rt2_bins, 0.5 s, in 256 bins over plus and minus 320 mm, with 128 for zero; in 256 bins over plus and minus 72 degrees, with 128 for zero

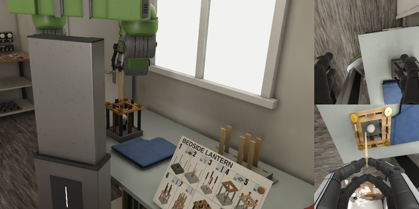R 554 109 411, -22 15 -96, -63 -78 2, 0, tips 18 -6 146, 18 8 147, -18 6 145, -18 -4 146. L 470 423 341, 0 -1 -100, 75 -66 0, 126, tips 18 74 147, 18 -74 147, -18 -74 147, -18 74 147. Base. Camera -1037 -604 826, 90 26 -34, 29 -95 4

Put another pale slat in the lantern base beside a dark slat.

0 125 145 120 128 128 138 255 128 128 128 128 128 128 128 128 128 128 128 128 128 128 128 128 128 128 0 128 128 128 128 128 128 128 128 128 128 128 128 128 128 128
